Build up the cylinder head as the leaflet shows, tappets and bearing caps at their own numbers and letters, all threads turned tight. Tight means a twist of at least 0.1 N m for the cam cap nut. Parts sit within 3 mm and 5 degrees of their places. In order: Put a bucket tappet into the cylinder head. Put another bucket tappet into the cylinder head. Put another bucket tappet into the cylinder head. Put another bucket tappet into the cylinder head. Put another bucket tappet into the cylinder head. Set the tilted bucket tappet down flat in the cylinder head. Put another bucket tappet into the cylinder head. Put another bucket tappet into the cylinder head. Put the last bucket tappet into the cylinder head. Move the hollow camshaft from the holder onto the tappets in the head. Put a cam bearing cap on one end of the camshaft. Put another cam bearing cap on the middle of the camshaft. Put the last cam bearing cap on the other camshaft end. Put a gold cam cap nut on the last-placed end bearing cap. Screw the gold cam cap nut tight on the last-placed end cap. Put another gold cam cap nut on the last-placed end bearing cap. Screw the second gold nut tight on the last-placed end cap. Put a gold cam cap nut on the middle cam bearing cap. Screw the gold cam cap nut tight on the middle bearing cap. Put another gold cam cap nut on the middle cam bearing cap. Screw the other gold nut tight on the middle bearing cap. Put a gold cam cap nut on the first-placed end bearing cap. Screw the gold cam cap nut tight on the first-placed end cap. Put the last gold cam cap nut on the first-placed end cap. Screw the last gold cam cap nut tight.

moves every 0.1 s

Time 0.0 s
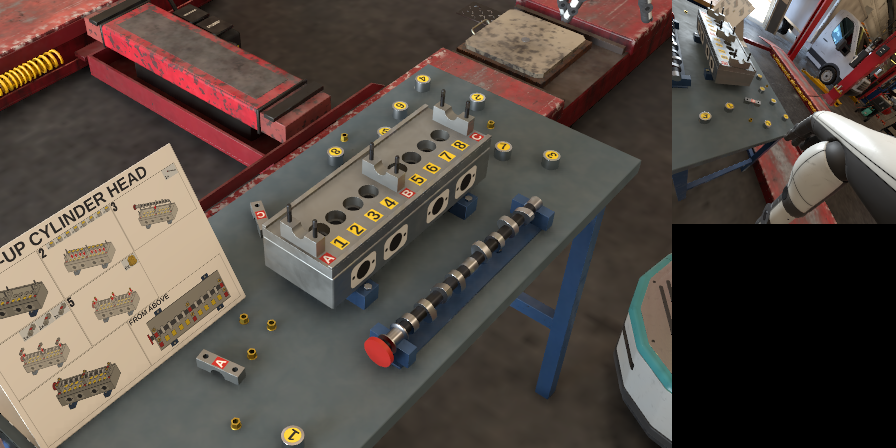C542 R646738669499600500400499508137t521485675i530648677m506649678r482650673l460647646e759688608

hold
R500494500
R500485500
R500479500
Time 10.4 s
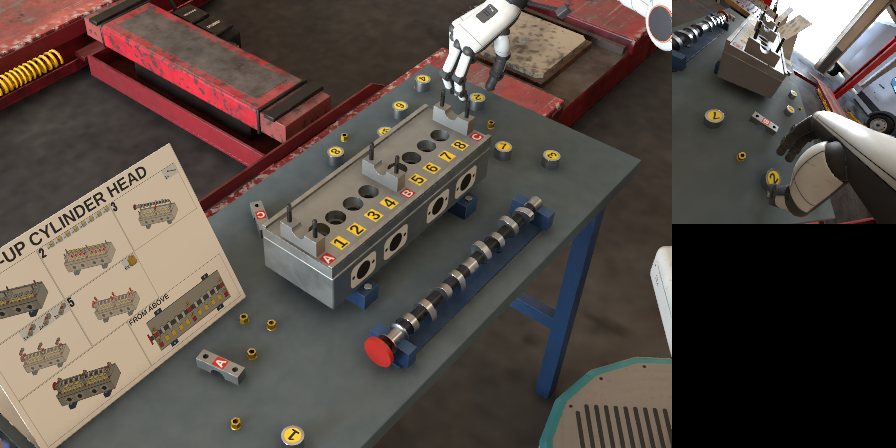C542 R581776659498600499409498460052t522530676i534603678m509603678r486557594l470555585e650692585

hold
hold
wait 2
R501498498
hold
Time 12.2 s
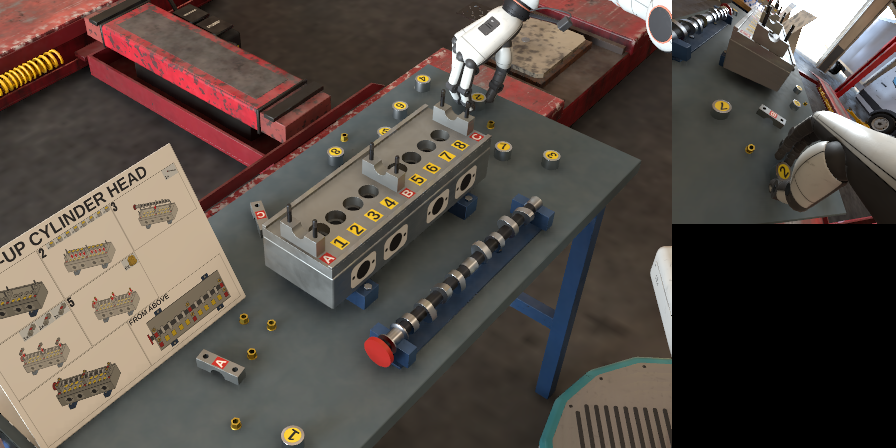C542 R583783659499600499409499460032t521538677i534592678m509590678r486557594l470555585e650692586

Ri500496500m500500499
Ri500496500
Ri500496500
Ri500496500
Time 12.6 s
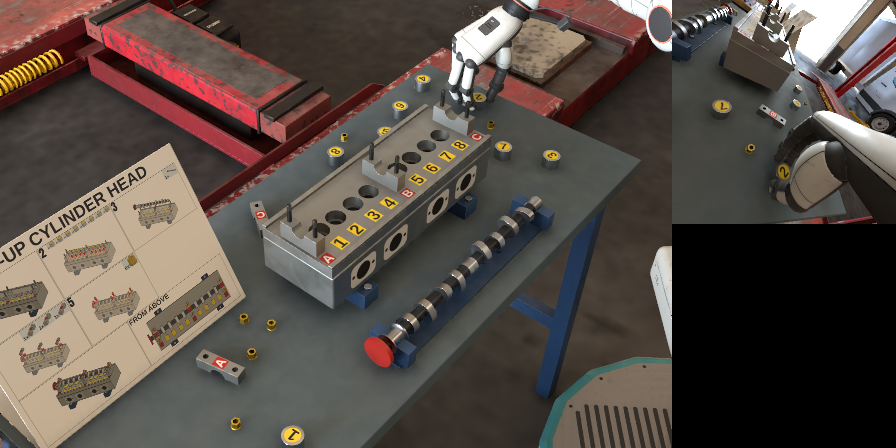C542 R583783659499600499409499460031t521537677i534587678m509590678r486557594l470555585e650692586

Ri500496500
Ri500495500
Ri500495500
Rt500502500i499500500
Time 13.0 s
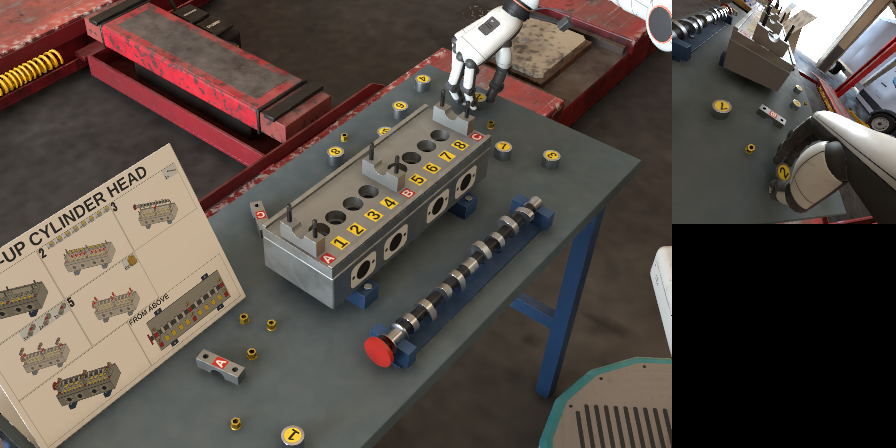C542 R583783659499600499409499460029t521536677i534582678m509590678r486557594l470555585e650692586

Rt501508499i499499499m500498500r500500498l500501498
Rt501509498m500497499r500500496l501500496
Ri500497499r500500496l501500496
Rt500508498i500496498m500496498r500500496l501501496
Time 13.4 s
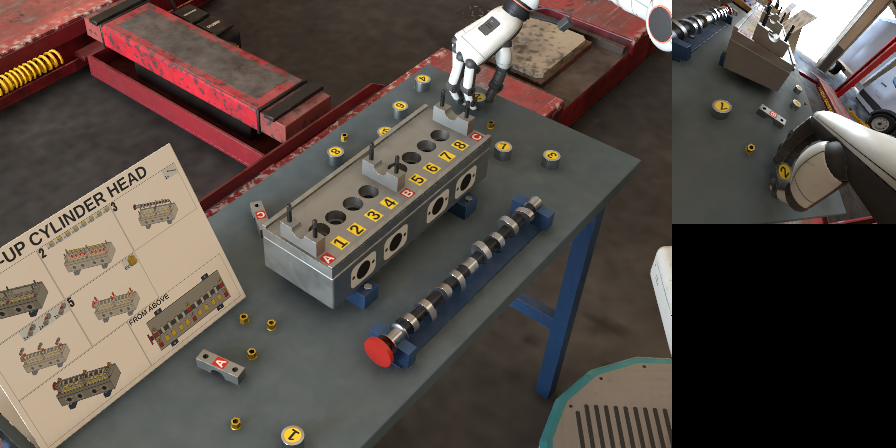C542 R583783659499600499409499460026t522539676i533583678m509590678r486557591l470555581e650692586

Rt500509498i499495498r500500496l501501496
R499498499m499495498r500500496
R494490497500501500500r500501496l500501497
R486482493500502500500r500501496l500501497
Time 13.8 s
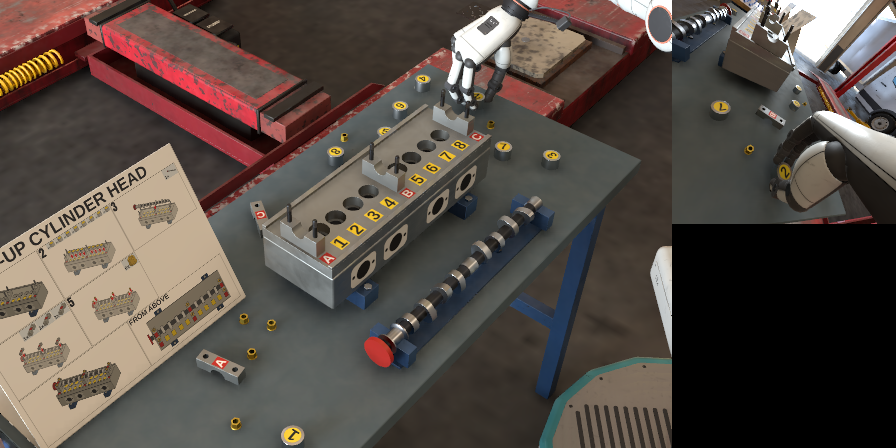C542 R583783659499600499408499460026t521540676i533583677m509590677r486557586l470557577e650692585

R475478488501505500500t501510498i499495499r500501496l500501497
R465478484501507499500t501511498r499501497l500501497
R458479480501508499500t501512497i499494498m500494498r499501497
R456480478501509499500t501514497i499493498m500493498r499502498l500501498
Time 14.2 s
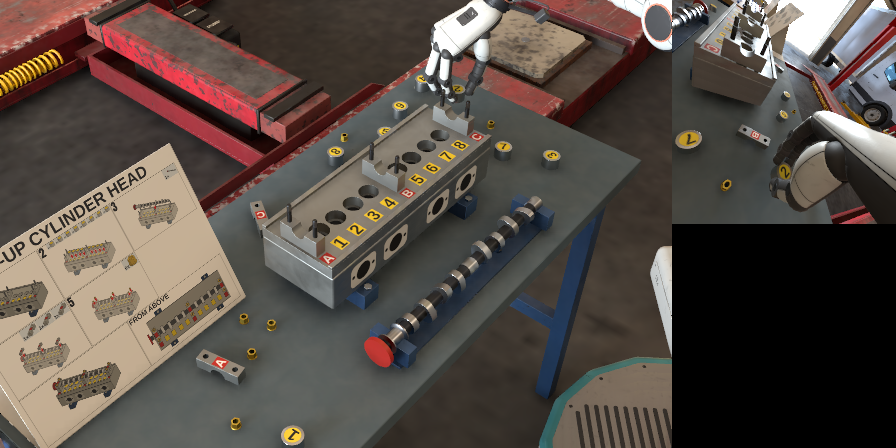C542 R568773653500600500405500469025t521540676i533582678m508590677r486558581l469558573e645687579

R456481475501510500500l500501499
R455481473501510500500r500502499
R457483471501510500500r500502499
R458484469501511500500
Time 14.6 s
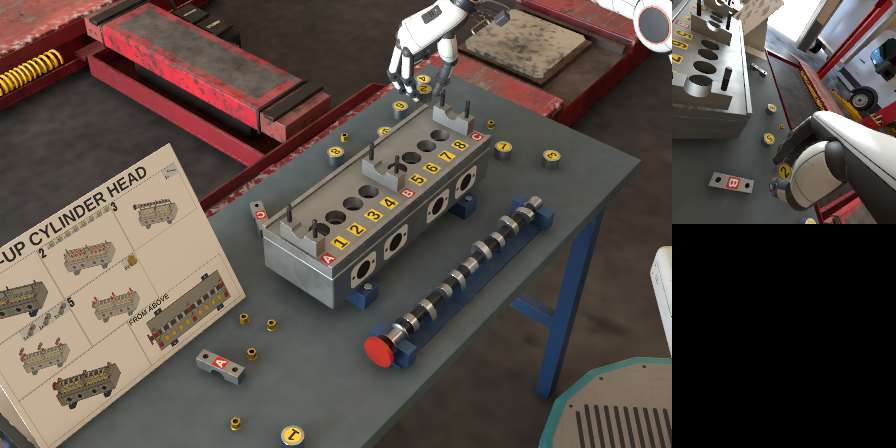C542 R549766642502600500401502483025t521540676i533582678m509590678r486560579l469559572e639683571

R460484467501511500500
R461484465501511500500
R462484463501511499500
R464484461501511499500
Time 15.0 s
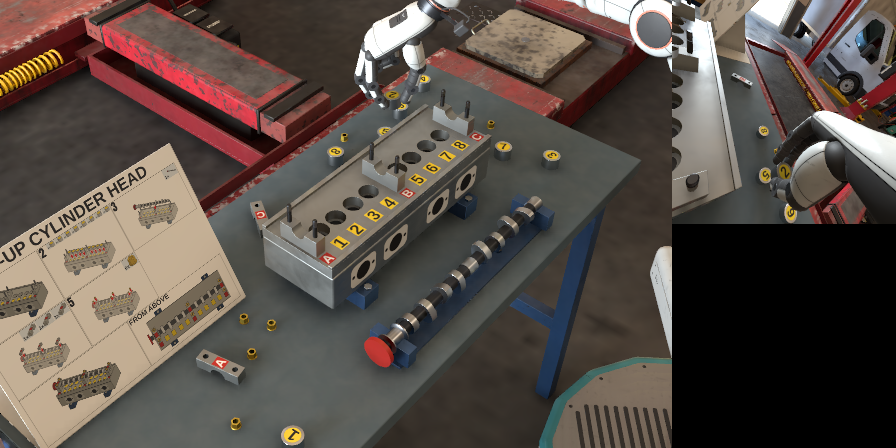C542 R533761630504600499400504498025t521540676i534582678m509590678r486561579l469559572e634678561

R467484459501511500500
R470485458501511500500
R471485455500511500500
R473485454500511499500
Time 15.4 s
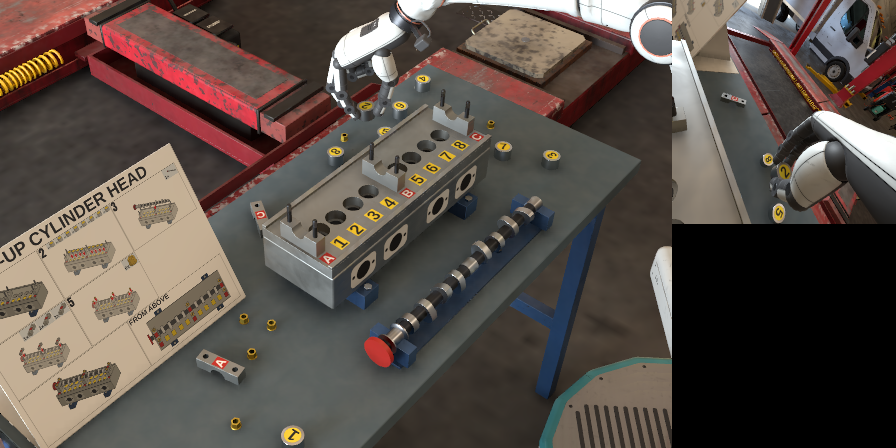C542 R517754610506600499402506517025t521540676i534582678m509590678r486561579l469559572e631674551

R476485453500511499500
R479485452500511499500t500513497i499494498
R482486450500511499500
R484486449500511499500
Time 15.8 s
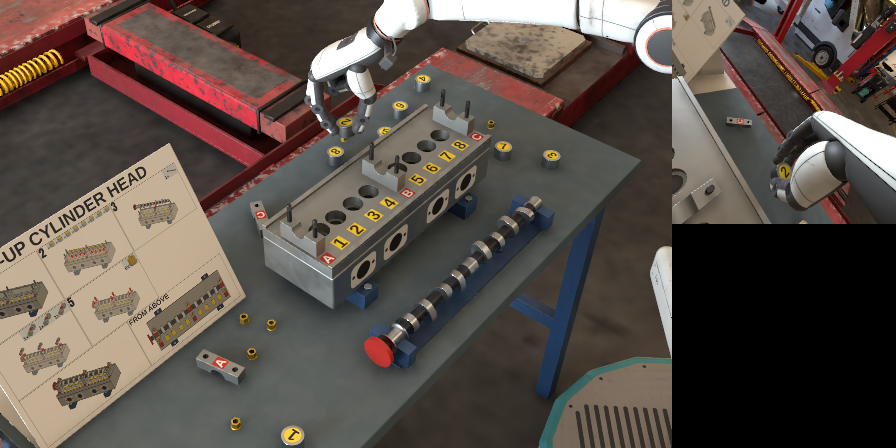C542 R508748589507600497406508534024t521540676i534582678m509590678r486561579l469559572e629671541

R487488448500511499500
R489489448500511499500
R492491448500510499500
R494493448499510499500
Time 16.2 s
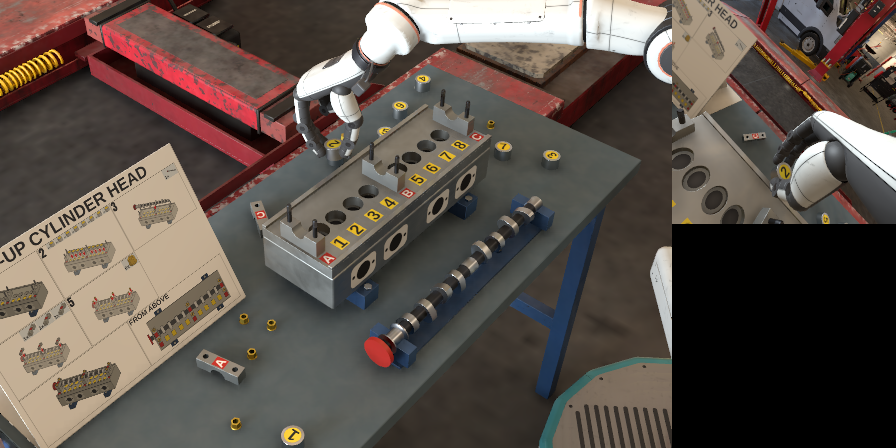C542 R502744567508600496413509549024t521540676i534582678m509590678r486561579l469559572e628669531

R496494446499510499500
R498496447499510499500
R500500452499509499500
R501505460499507499500
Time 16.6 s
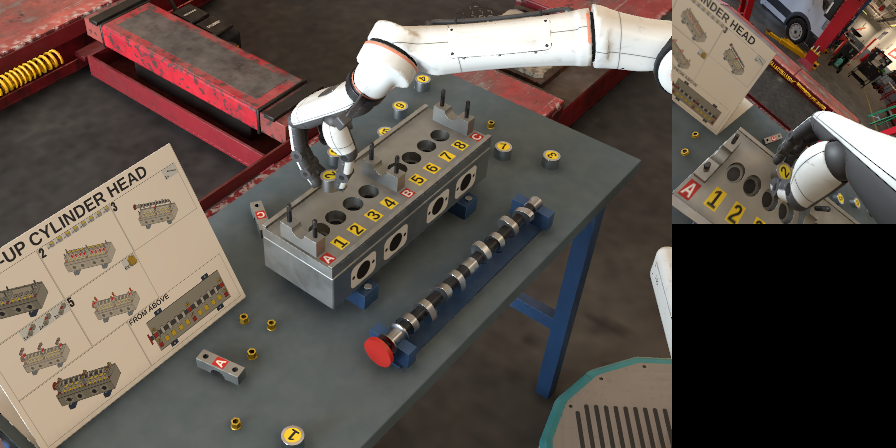C542 R501743545508599493422511561024t521540676i534582678m509590678r486561579l469559572e627669522

R501510472499505499500
R502513484
R502509493499501499500
R501503498
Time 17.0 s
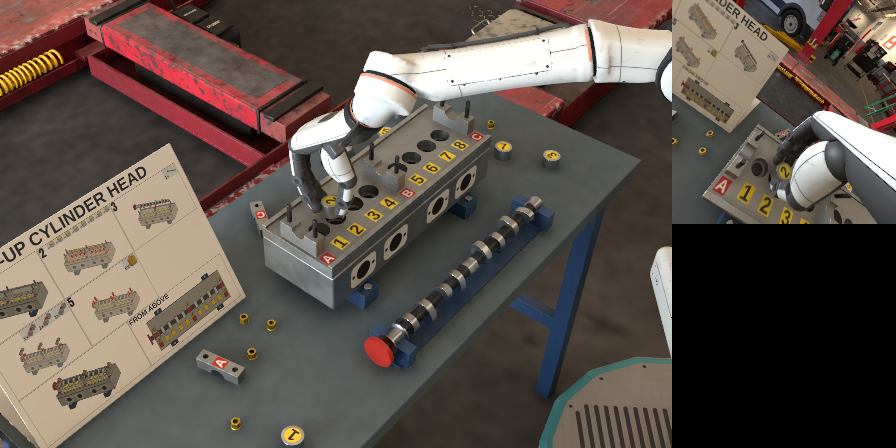C542 R501748536509599492425512565024t521540676i534582678m509590678r486561579l469559572e626669519

hold
hold
hold
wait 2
R502499502
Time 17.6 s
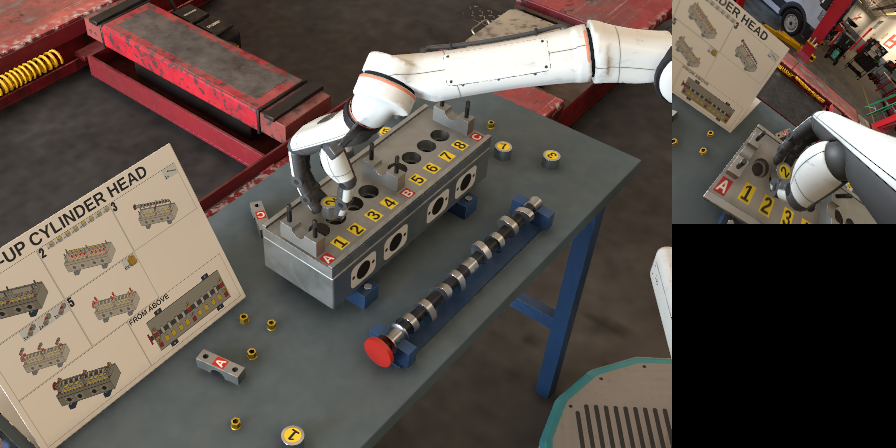C542 R501748536509599492425512565024t521540676i534582678m509590678r486561579l469559572e626669519

hold
hold
Rm500492497
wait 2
R502500499
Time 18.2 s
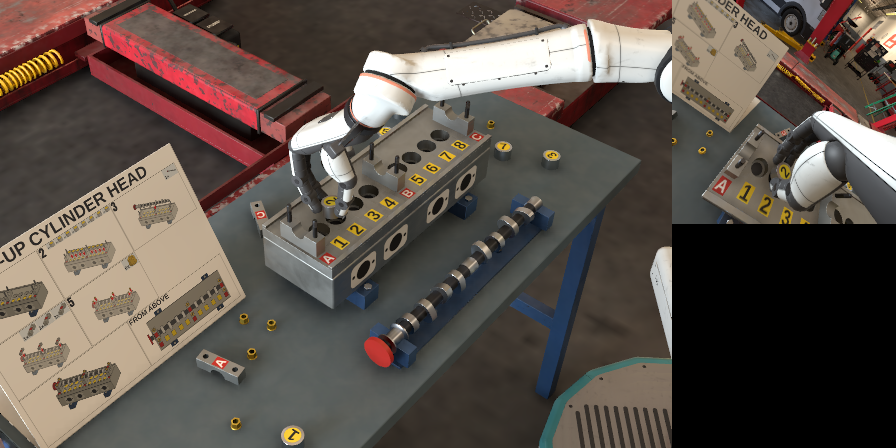C542 R501748536509599492425512565024t521540676i534582678m509590678r486561579l469559572e626669519

R504501498500501500500
R505502498
R504502499
R502503501
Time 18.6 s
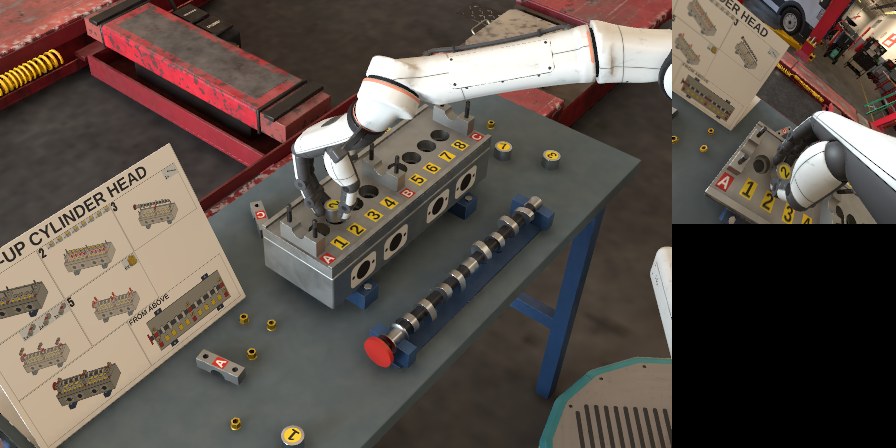C542 R502750535509599492425512566024t521540676i534582678m509590678r486561579l469559572e627669518

R500502502
R499501502500501501500
R501501500502501503500
R503501498504500505500
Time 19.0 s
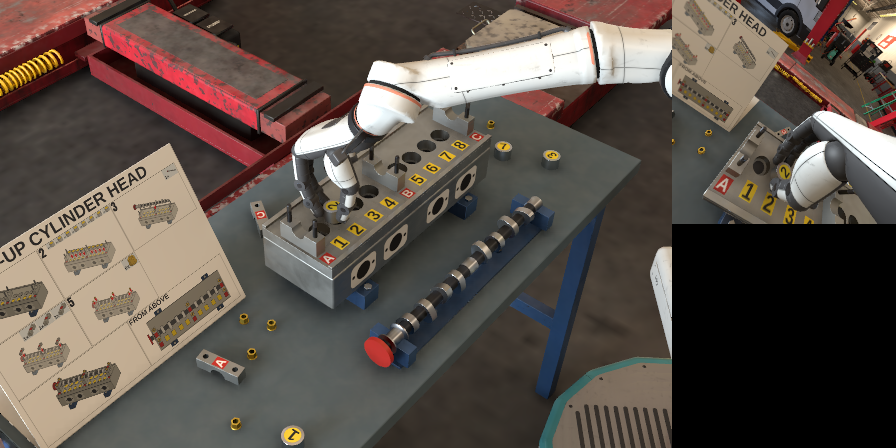C542 R502751536506600494426509566024t521540676i534582678m509589678r486561579l469559572e627668518

R505502497506499507500
R505503497506500507500
R503505498504500505500
R502506499
